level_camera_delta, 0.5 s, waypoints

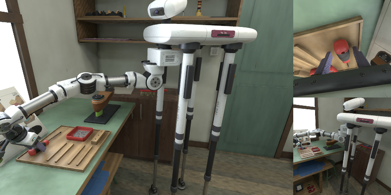R -500 490 629, 9 86 50, -98 0 19, 56. Base. Camera 521, 1 35 94, 100 -2 0

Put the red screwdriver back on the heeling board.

R526406503491500502540 B500500500
